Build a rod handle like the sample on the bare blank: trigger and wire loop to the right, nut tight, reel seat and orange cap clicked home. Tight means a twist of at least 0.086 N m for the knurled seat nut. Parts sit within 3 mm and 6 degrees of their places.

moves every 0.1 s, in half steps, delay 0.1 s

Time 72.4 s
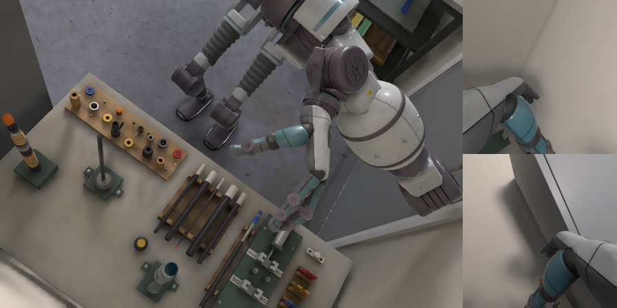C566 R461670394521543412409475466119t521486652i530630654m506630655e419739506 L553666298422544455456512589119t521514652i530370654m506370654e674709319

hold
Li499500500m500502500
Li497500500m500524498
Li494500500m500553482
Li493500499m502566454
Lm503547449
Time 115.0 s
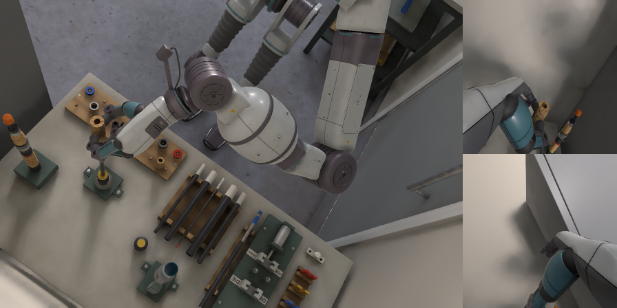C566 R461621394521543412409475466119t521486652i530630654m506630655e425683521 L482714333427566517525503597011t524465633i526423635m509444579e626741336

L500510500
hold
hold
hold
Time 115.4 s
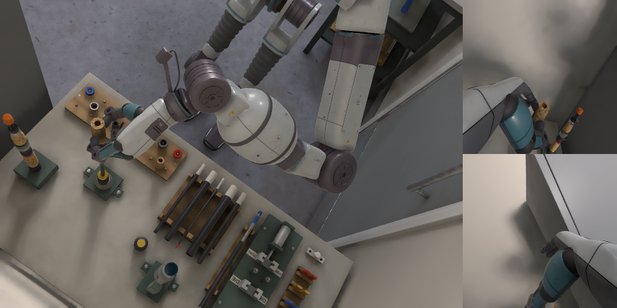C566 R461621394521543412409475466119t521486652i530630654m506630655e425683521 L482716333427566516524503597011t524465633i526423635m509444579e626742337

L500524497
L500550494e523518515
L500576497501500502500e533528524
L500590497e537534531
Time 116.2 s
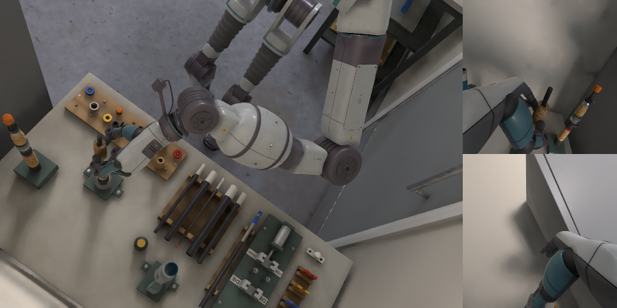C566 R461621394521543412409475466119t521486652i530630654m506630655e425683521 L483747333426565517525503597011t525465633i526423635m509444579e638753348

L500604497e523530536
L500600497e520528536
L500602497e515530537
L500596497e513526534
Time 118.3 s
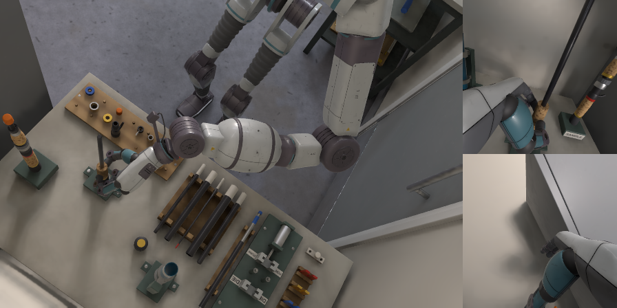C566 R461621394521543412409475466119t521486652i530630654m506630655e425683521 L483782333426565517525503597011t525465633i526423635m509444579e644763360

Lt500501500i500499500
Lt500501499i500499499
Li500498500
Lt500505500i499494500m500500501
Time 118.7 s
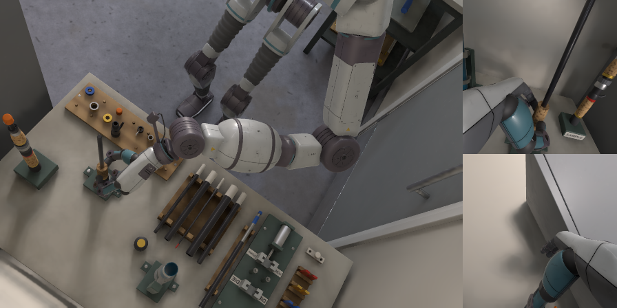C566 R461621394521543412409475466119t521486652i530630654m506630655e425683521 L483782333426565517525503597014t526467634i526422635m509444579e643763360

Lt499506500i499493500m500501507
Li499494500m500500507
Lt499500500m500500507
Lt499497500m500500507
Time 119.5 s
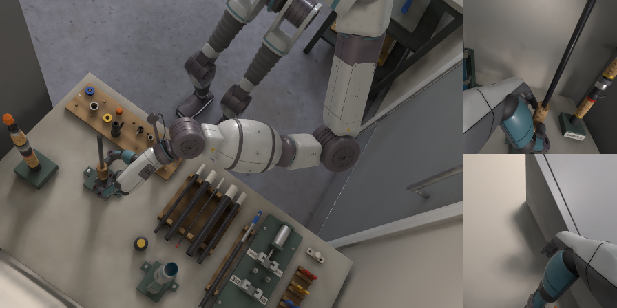C566 R461621394521543412409475466119t521486652i530630654m506630655e425683521 L485781332426565517525503597020t524470633i525414635m509446592e646762359

L573488496499498498500e571476495
L583498511499498496500
L578514533499496496500
L571528550499494496500e566502541
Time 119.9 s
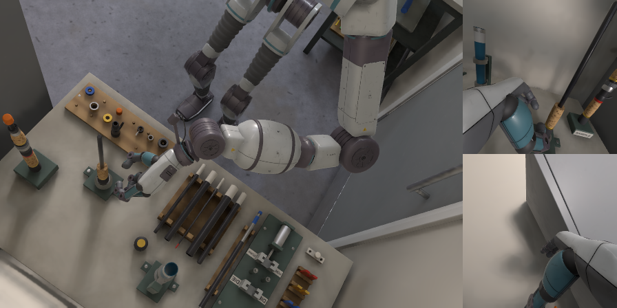C566 R461621394521543412409475466119t521486652i530630654m506630655e425683521 L500780333427567515523503597020t524470633i525414635m509445593e662758362

L569532554500494494500e563500541
L568532555500496494500e562498542
L571534556499496493500e562498545
L572532554499494493500e562494545
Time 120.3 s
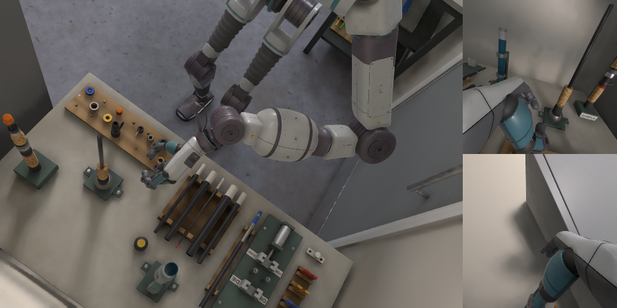C566 R461621394521543412409475466119t521486652i530630654m506630655e425683521 L514786344429569512520503598020t524470633i525414635m509445593e673758369

L571532553499494493500e560492546
L568534552498494494500e558490547
L565536552499494496500e556488547
L549538540499496496500
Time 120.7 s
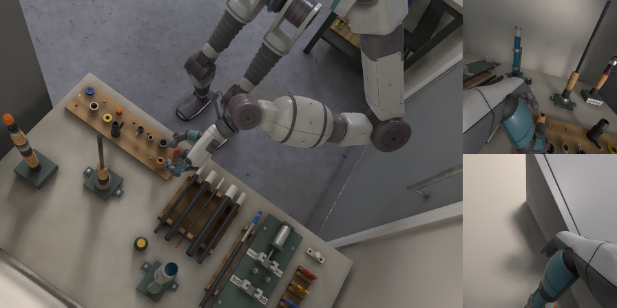C566 R461621394521543412409475466119t521486652i530630654m506630655e425683521 L532794357432573508515503599020t524470633i525414635m509445593e689756382

L528538521500498497500
L512530508
L504518502
hold
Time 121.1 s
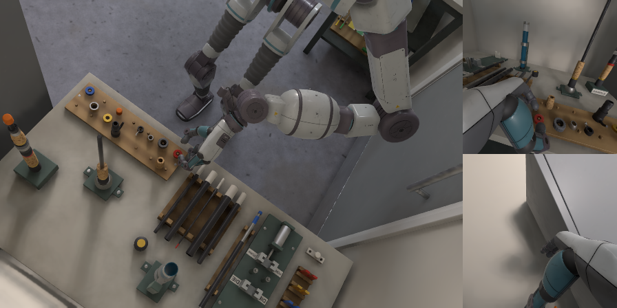C566 R461621394521543412409475466119t521486652i530630654m506630655e425683521 L537801361433574507513503599020t524470633i525414635m509445593e692756386

hold
hold
L497502500
L495504497t500497499i500503499m500500499
L492506494t500499500i500501501m500501500
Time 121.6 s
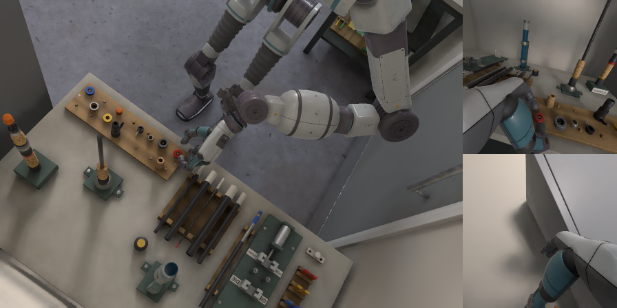C566 R461621394521543412409475466119t521486652i530630654m506630655e425683521 L537801361433574507513503599020t524470633i525414635m509445593e692756386

L492506494t500498499i500502500
L492508496t501494499i501505499m500500497
L493508495t500499500i500501500m500499500
L495508497t500501501i500499501m500500501
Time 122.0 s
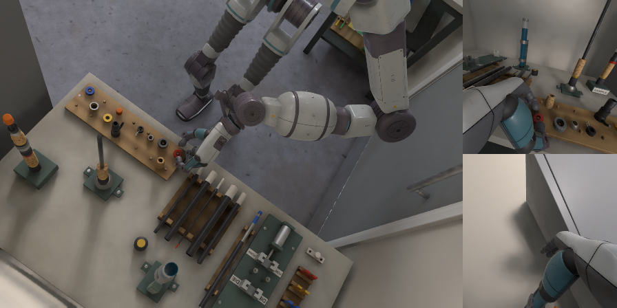C566 R461621394521543412409475466119t521486652i530630654m506630655e425683521 L535803360433574507513503599013t525465632i526418634m509446591e690758386

L499510498m500500502
L500512500
L500512500
L500512500
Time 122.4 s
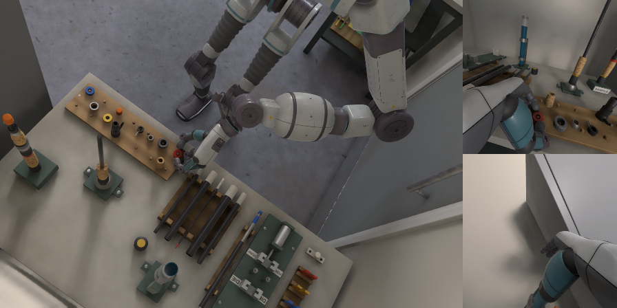C566 R461621394521543412409475466119t521486652i530630654m506630655e425683521 L535805359433574507513503599016t524467633i526416635m509446593e689758387

L500500500
Lt498501501
hold
hold
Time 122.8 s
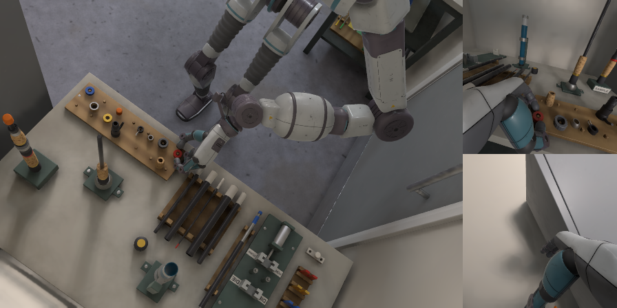C566 R461621394521543412409475466119t521486652i530630654m506630655e425683521 L535805360433574507513503599016t525468633i526416635m509446593e689758387

L500500500
hold
Lt499498500i500502500
Lt500495500i501505500
hold
Li501505500
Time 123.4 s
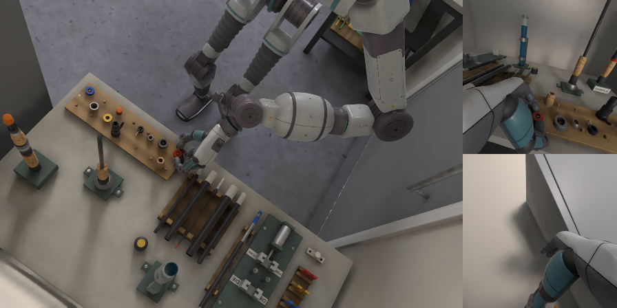C566 R461621394521543412409475466119t521486652i530630654m506630655e425683521 L535805360433574507513503599011t524464633i526420635m509446593e689758387

Li500505500
Lt499499500i500505500
Lt500502499i500501499
L500502500t500499498i500502498m500500497
Lt501496497i501503497m500501496
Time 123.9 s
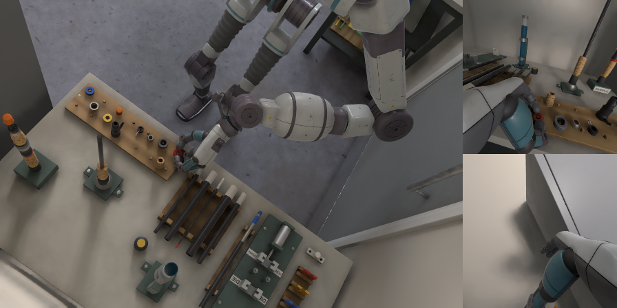C566 R461621394521543412409475466119t521486652i530630654m506630655e425683521 L535805359433574507513503599010t524464633i526424635m509446593e689758387

Lt500496498
Lt500497499i501504499m500500496
Lt500499500i500503500m500500496
L500502500m500500496
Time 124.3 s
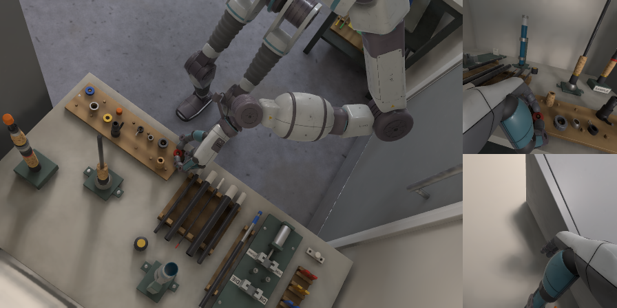C566 R461621394521543412409475466119t521486652i530630654m506630655e425683521 L535805360433574507513503599008t525463632i527423635m509446587e689758388

Lm500500497
Lm500499498
Lt499498500m500499498
Lt500497499i501504498m500499498
Lt500496499m500499497
Li501505498m500499497
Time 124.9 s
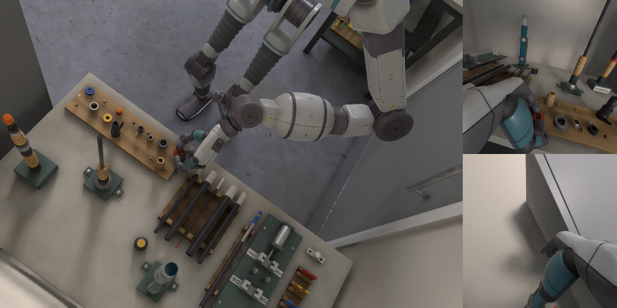C566 R461621394521543412409475466119t521486652i530630654m506630655e425683521 L535805359433574507513503599009t525464633i527424635m509444581e689758388

Lt500495499
Lm500500498
L500498500
L500488500
L497472500t500496498
L492452496t500498499i500503499m500500501
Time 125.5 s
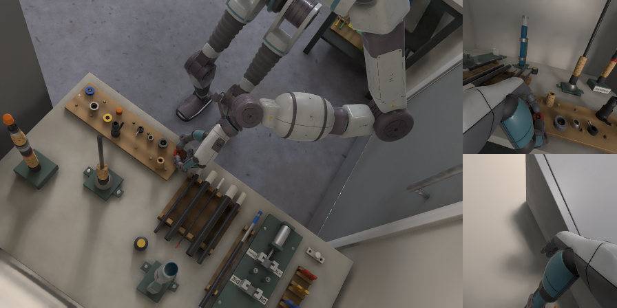C566 R461621394521543412409475466119t521486652i530630654m506630655e425683521 L535803360433574507513503599009t525463633i527424635m509444579e689758387

L485434492t500499499i500502499m500500502e484492466
L471420485m500501503e470496455
L459412480t500498499m500501503e454504452
L455412478t500497499i501503499e444508453
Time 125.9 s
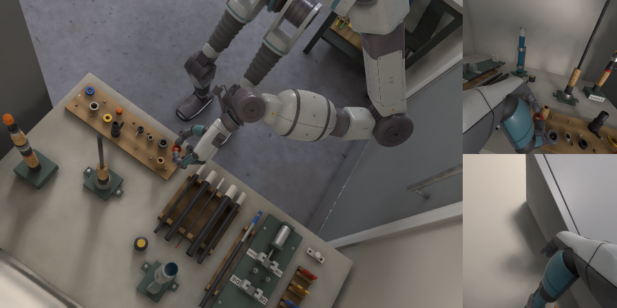C566 R461621394521543412409475466119t521486652i530630654m506630655e425683521 L531791358433574507513503599009t524464633i526424635m509445581e686757381

L455412478t500496499m500500502e439508452
L456410479i500504499m500499500e434506453
L456410479e429504453
L455412478500502497500m500500499e426502453
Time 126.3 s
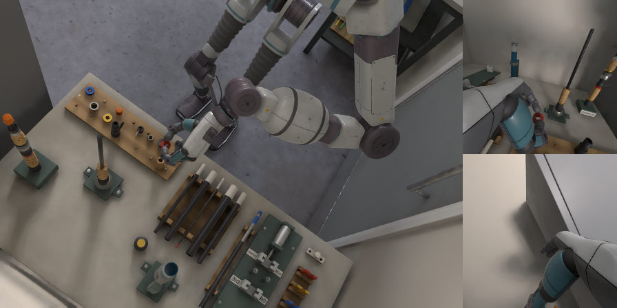C566 R461621394521543412409475466119t521486652i530630654m506630655e425683521 L520769352433574507513503599009t524464633i526424636m509445583e670759368

L457412477t501495499i501505498m500500499e420500452
L455410478500500500500t501496499i501504498m500500498e417496452
L456412479m500500499e416494453
L455410478t500497498i500503498m500500501e413488453
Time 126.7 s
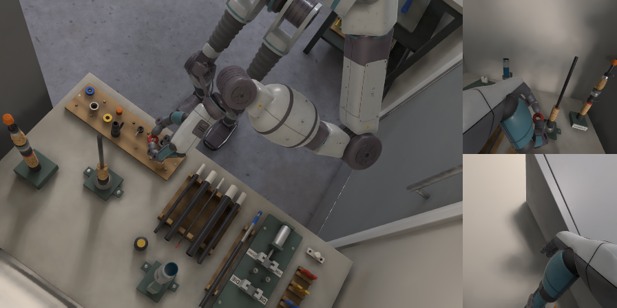C566 R461621394521543412409475466119t521486652i530630654m506630655e425683521 L510749347434574507513502599009t524464634i527424636m509445581e652759358

L456412479e412482454
L455410478m500500502e410476456
L455412478e410472456
L455412478e410468458
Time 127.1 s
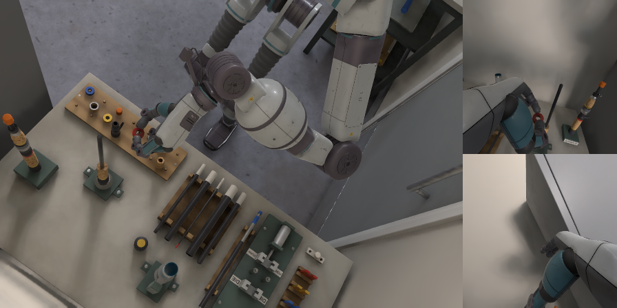C566 R461621394521543412409475466119t521486652i530630654m506630655e425683521 L500730342434574507513503599009t524464633i526424635m509445583e632754348

L454416476t500496499e412464461
L448434473
L446462473
L451496476
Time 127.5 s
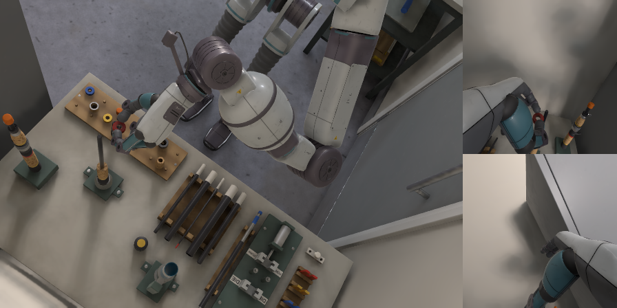C566 R461621394521543412409475466119t521486652i530630654m506630655e425683521 L489714336434575507513502599009t524464634i526424635m509445583e615747342

L465518480
L483518489i501504498
Lt501495498m500500498
Lt501497499i501503499m500500499
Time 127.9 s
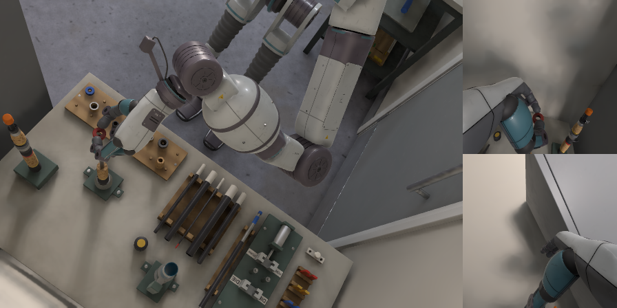C566 R461621394521543412409475466119t521486652i530630654m506630655e425683521 L483716333434575507513502599009t524464634i527424635m509445583e612748342

L501500502
Li500503499m500500501
L500506500
L499510498
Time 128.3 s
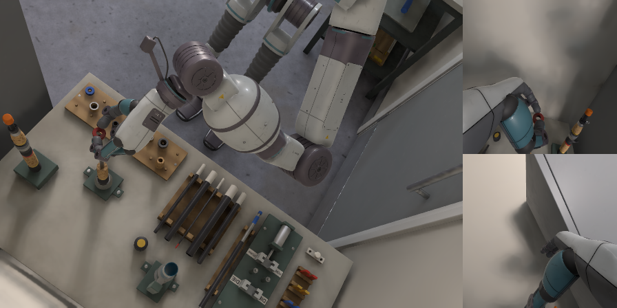C566 R461621394521543412409475466119t521486652i530630654m506630655e425683521 L483716333434574507513503599009t524464634i527424636m509445582e612748343

L500510500
L500510500
L500510500
L500510500
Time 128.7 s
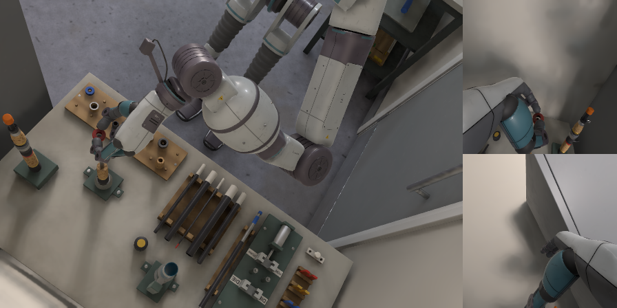C566 R461621394521543412409475466119t521486652i530630654m506630655e425683521 L483718333434574507513503599009t525464634i526424636m509445583e613749343

L500510500
L500510500e509498498
Le505496496
hold
